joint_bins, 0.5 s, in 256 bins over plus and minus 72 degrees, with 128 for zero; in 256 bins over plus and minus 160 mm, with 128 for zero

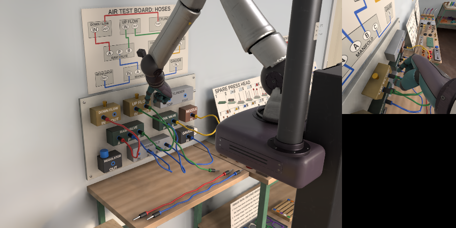R joints -7 43 7 103 101 -42 2, 617 0 1176, 57 10 -82, -2 -99 -13, 11, tips 15 28 124, 15 66 125, 6 43 69, -10 41 63, -22 40 56. Torso joints 964. Base. Camera -405 790 1604, 71 -62 -35, -66 -75 0

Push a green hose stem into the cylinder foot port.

136 120 125 144 108 148 109 27 128 128 128 128 128 128 128 128 131 128 128 130 128 128 129 128 128 128 128
